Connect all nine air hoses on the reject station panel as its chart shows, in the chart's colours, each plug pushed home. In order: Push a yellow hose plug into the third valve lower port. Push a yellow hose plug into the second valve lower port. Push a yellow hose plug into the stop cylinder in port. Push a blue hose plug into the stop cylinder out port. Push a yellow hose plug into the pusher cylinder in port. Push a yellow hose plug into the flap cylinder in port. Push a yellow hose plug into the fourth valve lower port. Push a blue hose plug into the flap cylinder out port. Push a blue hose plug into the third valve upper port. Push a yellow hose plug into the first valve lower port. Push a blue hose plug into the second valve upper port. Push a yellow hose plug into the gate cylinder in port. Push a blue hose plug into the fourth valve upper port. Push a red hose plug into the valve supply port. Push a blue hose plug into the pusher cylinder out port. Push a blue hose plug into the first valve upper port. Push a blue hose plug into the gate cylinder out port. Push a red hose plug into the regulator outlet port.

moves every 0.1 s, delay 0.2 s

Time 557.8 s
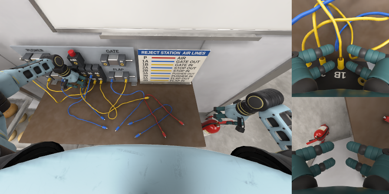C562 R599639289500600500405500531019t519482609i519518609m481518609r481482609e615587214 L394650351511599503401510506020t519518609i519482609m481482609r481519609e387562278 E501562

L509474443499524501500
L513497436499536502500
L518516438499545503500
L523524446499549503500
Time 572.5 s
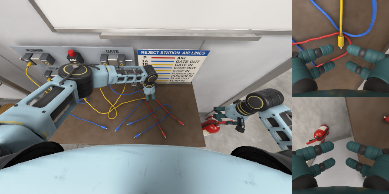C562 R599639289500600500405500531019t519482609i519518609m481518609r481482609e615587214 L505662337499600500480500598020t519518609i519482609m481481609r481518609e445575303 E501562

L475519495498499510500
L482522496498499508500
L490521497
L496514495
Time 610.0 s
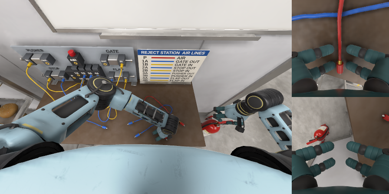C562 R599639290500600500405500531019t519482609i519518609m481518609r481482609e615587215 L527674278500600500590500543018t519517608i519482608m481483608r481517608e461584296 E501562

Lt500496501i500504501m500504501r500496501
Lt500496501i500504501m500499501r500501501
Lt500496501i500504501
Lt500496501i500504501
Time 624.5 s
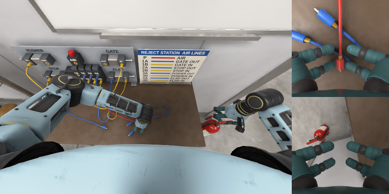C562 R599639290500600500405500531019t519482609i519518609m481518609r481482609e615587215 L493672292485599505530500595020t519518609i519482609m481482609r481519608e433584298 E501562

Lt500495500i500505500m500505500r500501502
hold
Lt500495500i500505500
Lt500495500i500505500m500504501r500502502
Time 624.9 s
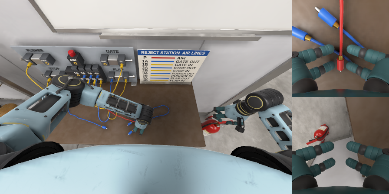C562 R599639290500600500405500531019t519482609i519518609m481518609r481482609e615587215 L493672292485599505530499595016t519516609i519484609m481484609r481519607e433584298 E501562

Lt500495500i500505500m500504501
Lt500495500i500505500m500504501
Lt500495500i500505500m500504500r500502502
Lt500495500i500505500m500504500
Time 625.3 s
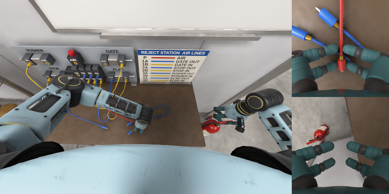C562 R599639290500600500405500531019t519482609i519518609m481518609r481482609e615587215 L493673292485599505530499595004t519510609i519490609m481489608r481520607e433584298 E501562

Lt500495500i500505500m500499501
Lt500498498i500502498m500501500r500501502
Lt500496496i500506495m500504498r500497500
Lt500494495i500509493m500507496r500493499
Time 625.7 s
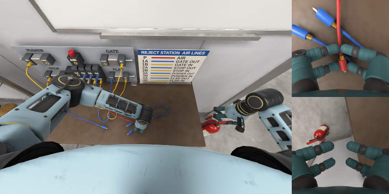C562 R599639290500600500405500531019t519482609i519518609m481518609r481482609e615587215 L493673292485599505530499595000t519507611i519491611m481492608r481520606e433584298 E501562

Lt500493495i500510493m500508495r500492498
hold
hold
hold
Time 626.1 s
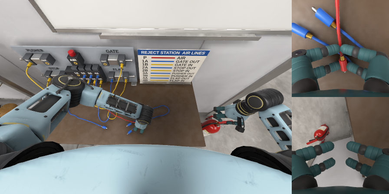C562 R599639290500600500405500531019t519482609i519518609m481518609r481482609e615587215 L493673292485599505530499595000t519507610i519492610m481494608r481519606e433584298 E501562

hold
L498492498
L498482500500499501500
L500472511500496500500
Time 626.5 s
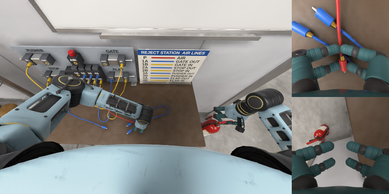C562 R599639290500600500405500531019t519482609i519518609m481518609r481482609e615587215 L493672291485599505530500595000t519507610i519492610m481494608r481519606e433584298 E501562

L501470524499491499500
L503478538499487498500e496484507
L503489548499483497500
L504497553500482497500
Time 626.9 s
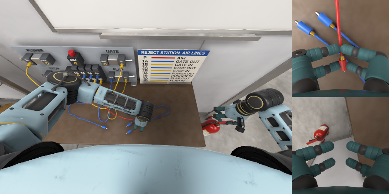C562 R599639290500600500405500531019t519482609i519518609m481518609r481482609e615587215 L493664296485599504524500597000t519507610i519492610m481494608r481519607e431579301 E501562

L504502553500481496500
L504511548500483497500
L503521540501486497500
L502526526501491498500
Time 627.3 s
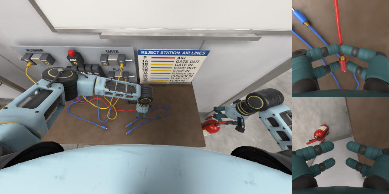C562 R599639290500600500405500531019t519482609i519518609m481518609r481482609e615587214 L495664316489599499500501600000t519507610i519492610m481494608r481519607e433578301 E501562

L500526513
L499518503
hold
hold
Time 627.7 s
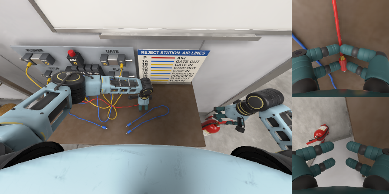C562 R599639289500600500405500531019t519482609i519518609m481518609r481482609e615587214 L496671323490599498492501600000t519506609i519492610m481494608r481519607e437583299 E501562

hold
L500500499
hold
hold
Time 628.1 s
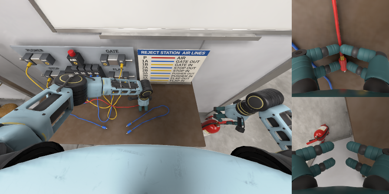C562 R599639290500600500405500531019t519482609i519518609m481518609r481482609e615587214 L496673323490600499492500600000t519506609i519492610m481494608r481519607e437583299 E501562

hold
hold
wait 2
Lt500498497i500506495m500503497r500494498
Lt500505499i500498498m500496500r500497500
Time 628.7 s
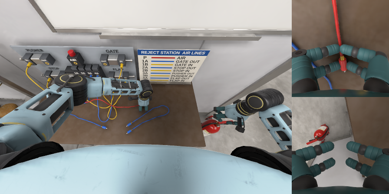C562 R599639290500600500405500531019t519482609i519518609m481518609r481482609e615587214 L496673323490600499492500600000t519506609i519492610m481494608r481519607e437583299 E501562

Lt500511500i500491499m500490501r500499501
Lt500511501i500489500m500489501r500500502
Lt500509501m500490501
Lt500504500m500492501
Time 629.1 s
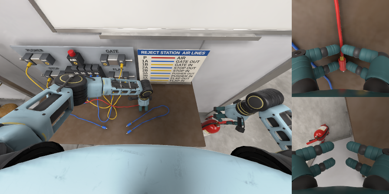C562 R599639290500600500405500531019t519482609i519518609m481518609r481482609e615587214 L496673323490600499492500600012t519515609i519486609m481487608r481518608e437583299 E501562

Lt500501500m500494501
hold
hold
hold
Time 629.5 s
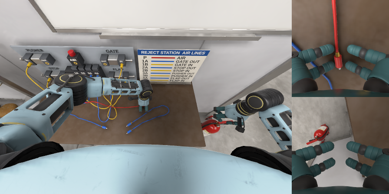C562 R599639290500600500405500531019t519482609i519518609m481518609r481482609e615587215 L496673323491600499492500600021t519519609i519481609m481480609r481518609e437583299 E501562

Li500501500m500499501r500501502
hold
L499497499m500500502
L498487499m500501502
L496473497m500502501
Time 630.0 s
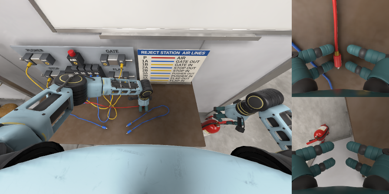C562 R599639290500600500405500531019t519482609i519518609m481518609r481482609e615587215 L496672323491600499492500600020t519518609i519482609m481479609r481518609e437583299 E501562

L489457493m500503499r500500499
L481446487500502499500e465471506
L471438481500505499500e455465503
L463435476499508498500
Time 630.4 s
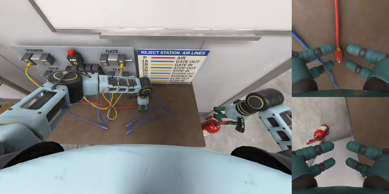C562 R599639289500600500405500531019t519482609i519518609m481518609r481482609e615587214 L494663322491600500492500600020t519518609i519482609m481481610r481518610e429577301 E501562

L458436472499510498500
L453443468499511498500
L447459463499512498500
L441482460498513498500
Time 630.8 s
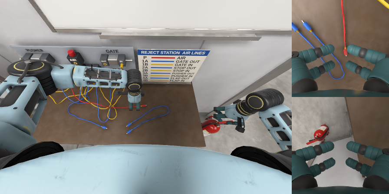C562 R599639289500600500405500531019t519482609i519518609m481518609r481482609e615587214 L482641314494600501501499600020t519518609i519482609m481482609r481518609e410565298 E501562

L440510459498513498500
L442532460498513498500
L446546462498512498500
L450551465499511498500
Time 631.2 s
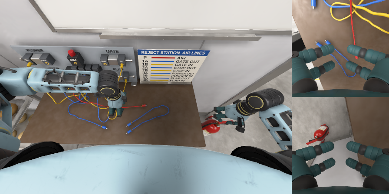C562 R599639290500600500405500531019t519482609i519518609m481518609r481482609e615587215 L463636301498600501516499599020t519518609i519482609m481482609r481518609e390562282 E501562

L456550468499508499500
L463545473500506499500
L472535479500503500500
L481525486
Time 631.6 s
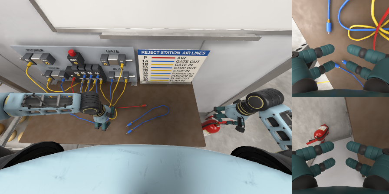C562 R599638290500600500405500531019t519482609i519518609m481518609r481482609e615587215 L445655289500600500529500596020t519518609i519482609m481482609r481518609e381564267 E501562

L490513493
hold
hold
hold
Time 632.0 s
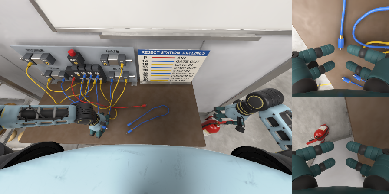C562 R599639290500600500405500531019t519482609i519518609m481518609r481482609e615587215 L440662286500600500530500595020t519518609i519482609m481482609r481518609e380565264 E501562

L492504502500501500500
L484510506500502500500
L479520508500502500500
L481526507500502500500e504504506
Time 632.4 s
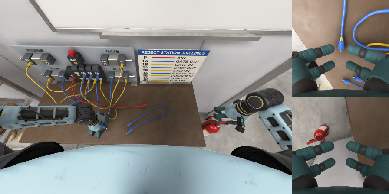C562 R599639290500600500405500531019t519482609i519518609m481518609r481482609e615587215 L437664287500600500531500595020t519518609i519482609m481482609r481518609e380564263 E501562

L488528504
L494525501500501500500
L498516500
hold
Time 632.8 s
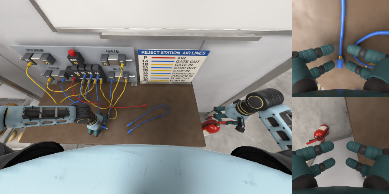C562 R599639290500600500405500531019t519482609i519518609m481518609r481482609e615587215 L433673289500600499533501594020t519518609i519482609m481482609r481518609e381566265 E501562

Lt500496501i500504501m500504501r500496501
Li500504501m500504501
Lt500496501i500504501m500504501r500496501
Lt500496501i500504501m500504501r500496501
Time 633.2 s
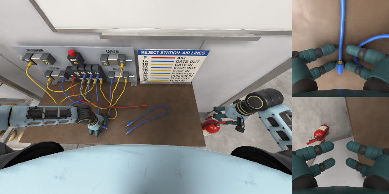C562 R599639290500600500405500531019t519482609i519518609m481518609r481482609e615587215 L433673289500600500533500594012t519514608i519486608m481486608r481514608e381567266 E501562

Lt500496501i500504501m500499501r500501501
L498504498t500496501i500504501
Lt500496501i500504501
Lt500496501i500504501
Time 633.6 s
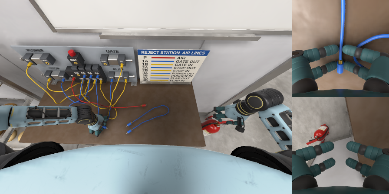C562 R599639290500600500405500531019t519482609i519518609m481518609r481482609e615587215 L433673289500600500533500594002t519509608i519491608m481487608r481514608e381567266 E501562

Lt500496501i500504501
Lt500499499i500503499m500503499r500497499
Lt500494495i500510492m500511493r500489493
Lt500490491i500516486m500517487r500483487
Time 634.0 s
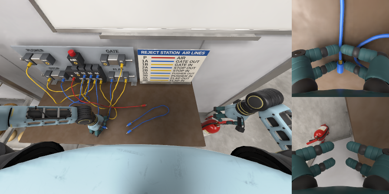C562 R599639290500600500405500531019t519482609i519518609m481518609r481482609e615587215 L433673289500600500533500594000t519508609i519492609m481486608r481514608e381567266 E501562

Lt500488491i500517485m500518486r500482486
Lr500483487
Lm500516487r500484487
Lt500490492
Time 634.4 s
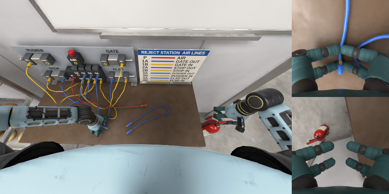C562 R599639290500600500405500531019t519482609i519518609m481518609r481482609e615587215 L433674289500600500533500594000t519507607i519494607m481489607r481512607e381567266 E501562

hold
Li500515487
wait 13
L499493499
L498481499
L495464503
L490451506500499500500
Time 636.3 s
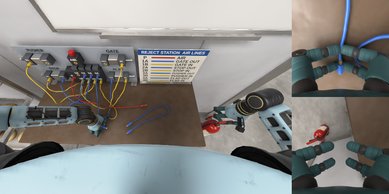C562 R599639290500600500405500531019t519482609i519518609m481518609r481482609e615587215 L433672288500600500533500594000t519507607i519494607m481489607r481512607e381566265 E501562

L478445514500492500500
L465444521500484500500
L453450528500472500500
L447455532499463500500
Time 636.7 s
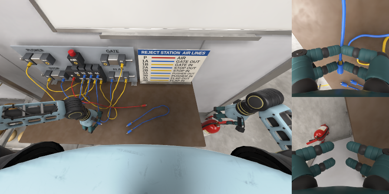C562 R599639290500600500405500531019t519482609i519518609m481518609r481482609e615587215 L424652294500600500522500598000t519507607i519494607m481489607r481512607e376558253 E501562

L446461534499456500500
L447463534500453500500
L449465532500451500500
L450466531500451501500
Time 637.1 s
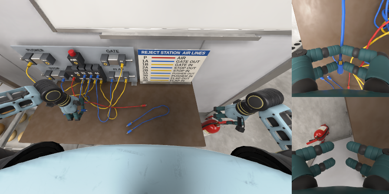C562 R599638290500600500405500531019t519482609i519518609m481518609r481482609e615587215 L406638306501600500471500596000t519507607i519494607m481489607r481512607e374553244 E501562

L451466530500451501500
L451467531500452501500t500490492
L450467533501452501500
L449468536501453501500
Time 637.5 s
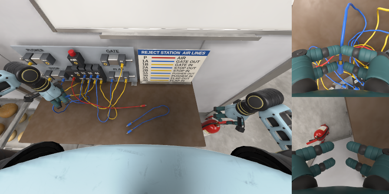C562 R599638290500600500405500531019t519482609i519518609m481518609r481482609e615587215 L391628315501600500428501569000t519506607i519494607m481489607r481512607e374552244 E501562

L449472544501455501500
L451479550500459501500e509498547
Re501497500 L459489554500470501500e515497557
L468497553501481501500
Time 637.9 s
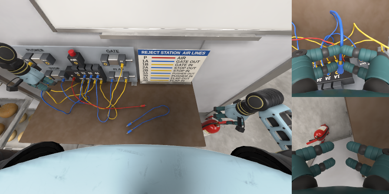C562 R599639290500600500405500531019t519482609i519518609m481518609r481482609e615587215 L373619330501600500402501521000t519506607i519494607m481489607r481512607e376552254 E501562

L478502544501491502500
L486503532
L493502517
hold
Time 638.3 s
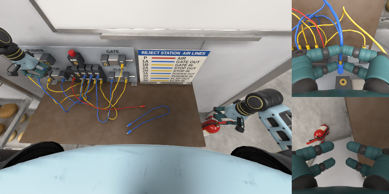C562 R599639289500600500405500531019t519482609i519518609m481518609r481482609e616586214 L364619346501600500400501503000t519506607i519494607m481489607r481512607e383552272 E501562

L500500501
hold
hold
hold
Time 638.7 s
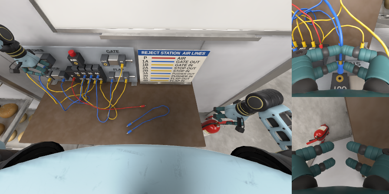C562 R599639290500600500405500531019t519482609i519518609m481518609r481482609e616586215 L363619348500600501400500504000t519506607i519494607m481489607r481512607e384553275 E501562

hold
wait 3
L502498503501499500500
L503498506502498500500
L503498508
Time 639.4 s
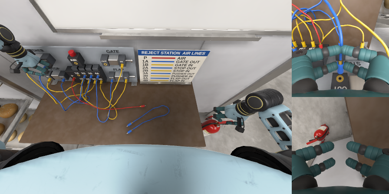C562 R599639290500600500405500531019t519482609i519518609m481518609r481482609e616586215 L363619348500600501400500504000t519506607i519494606m481489607r481512607e384553275 E501562

L502499508
L501499507
L500500506
L500500506
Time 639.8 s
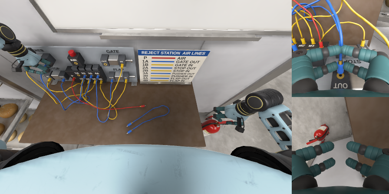C562 R599639290500600500405500531019t519482609i519518609m481518609r481482609e616586215 L364619351500600502400500502000t519506607i519494606m481489607r481512607e386553277 E501562

L501500506
L501500508
L501501509
L501501510
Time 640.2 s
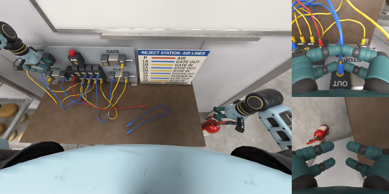C562 R599639290500600500405500531019t519482609i519518609m481518609r481482609e616586216 L364619353500600502400500502000t519506607i519494606m481489607r481512607e388554281 E501562

L501501511m500516487
hold
L501501509
hold
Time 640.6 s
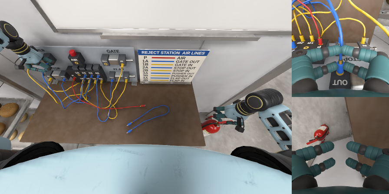C561 R599639290500600501405500531019t519482609i519518609m481518609r481482609e616586216 L364619356500600503400500502000t519506607i519494606m481489607r481512607e390554284 E501562

hold
hold
L501501504
L501500501
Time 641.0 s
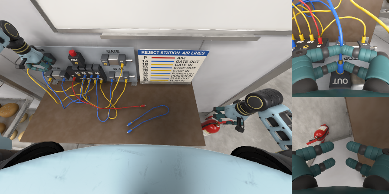C561 R599639290500600501405500531019t519482609i519518609m481518609r481482609e616586216 L364619356500600503400500502000t519506607i519494606m481489607r481512607e390554284 E501562

L501500499
L501500498
hold
hold
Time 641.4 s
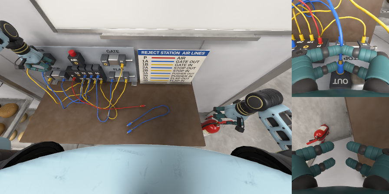C562 R599639290500600500405500531019t519482609i519518609m481518609r481482609e616586215 L364619354500600503400500502000t519506607i519494606m481489607r481512607e388554281 E501562

Lt500495495i500509492m500511492r500488491
Lt500504500i500497499m500501499r500498498
Lt500511502i500489502m500494502r500505501
Lt500512503i500487503m500493503r500506502
Lt500510502i500488503m500493503r500506502
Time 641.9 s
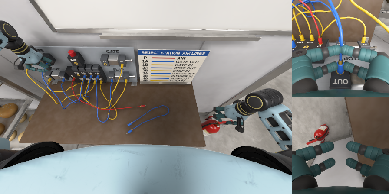C562 R599639290500600500405500531019t519482609i519518609m481518609r481482609e616586215 L364619354500600503400500502003t519511607i519491607m481487607r481514607e388554281 E501562

Lt500503500i500494501m500496501
Li500499500m500499500r500501500
Lt500499500
Lr500499500
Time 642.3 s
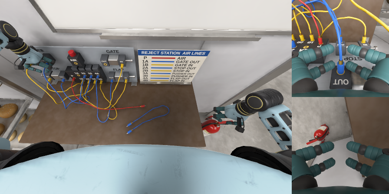C562 R599639289500600500405500531019t519482609i519518609m481518609r481482609e616586214 L364619354500600502400500502022t519519609i519481609m481481609r481519609e388554280 E501562

hold
hold
L500490495
L501480489
L507473475
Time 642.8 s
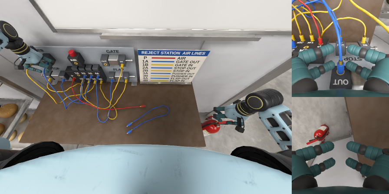C562 R599639289500600500405500531019t519482609i519518609m481518609r481482609e616586214 L364619354500600502400500502020t519518609i519482609m481482609r481518609e388554280 E501562

L515474460500499500500
L525485444500492499500
L533498435499485499500
L541511433499477499500
